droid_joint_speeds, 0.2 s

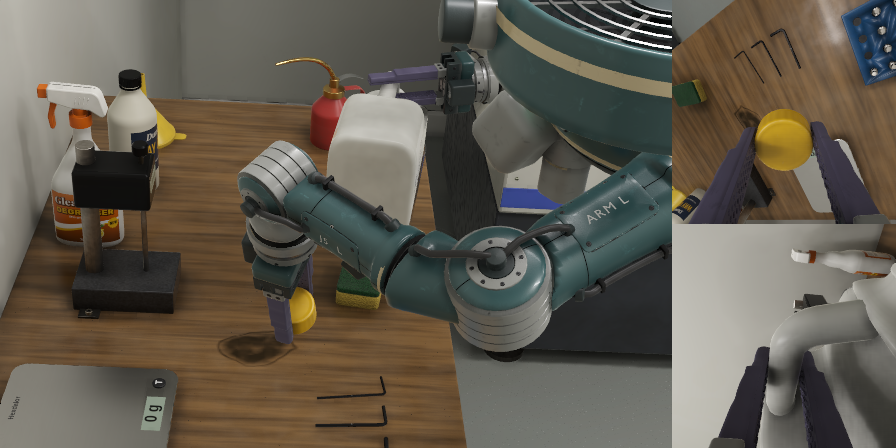R joints 19 85 -102 90 -101 -80 86, 276 -393 1202, 98 21 -5, -5 -1 -100, 24. L joints 62 30 -65 78 84 -84 21, 380 86 1183, -8 -36 -93, 33 87 -37, 46. Torso joints 859. Camera 384 971 1905, -4 -82 -57, -100 1 6

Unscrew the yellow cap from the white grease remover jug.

[-0.07, -0.16, -0.02, -0.40, -0.03, -0.29, 0.62, 1.00, -0.01, 0.01, 0.00, 0.02, 0.00, 0.00, 0.00, 0.54, 0.000]
